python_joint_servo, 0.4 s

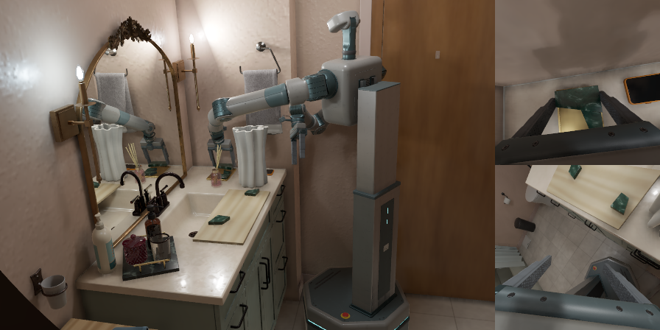R joints 43 -10 -84 120 -120 90 60, 170 252 185, -35 41 -84, 75 -42 -52, 128. L joints 77 42 -108 75 -83 43 -30, 707 283 48, 18 -29 -94, -85 -52 0, 108. Torso joints 931. Base. Camera -1256 1882 958, 70 -63 -34, -69 -72 -6
right.servo_j([0.755, -0.167, -1.462, 2.086, -2.101, 1.567, 1.043])
right.gripper.move(0.128)
left.servo_j([1.337, 0.732, -1.887, 1.314, -1.443, 0.751, -0.516])
left.gripper.move(0.108)
torso.move(0.931)
base.move(0.000, 0.000, 0.000)

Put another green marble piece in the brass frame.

left.servo_j([1.314, 0.725, -1.879, 1.289, -1.429, 0.746, -0.560])
left.gripper.move(0.098)
